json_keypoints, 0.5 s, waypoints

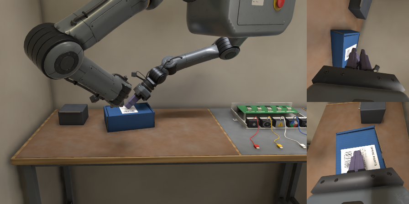R 498 119 98, 23 69 -69, 95 -31 1, 0. L 406 236 177, 83 -27 -48, 46 -15 87, 14. Base. Camera -525 666 522, 78 -53 -33, -56 -83 1
{"right": {"points": [470.5, 37.0, 180.4, 488.2, 122.5, 97.5, 507.2, 116.4, 97.6]}, "left": {"points": [306.6, 268.7, 235.4, 414.3, 233.7, 192.3, 398.6, 239.0, 162.3]}, "base": [0.0, 0.0, 0.000]}

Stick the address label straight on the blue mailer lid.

{"right": {"points": [468.3, 36.7, 175.7, 485.7, 122.1, 92.5, 504.7, 115.9, 92.6]}, "left": {"points": [304.0, 281.2, 243.1, 411.9, 246.2, 200.3, 396.2, 251.4, 170.3]}, "base": [0.1, 0.1, 0.000]}
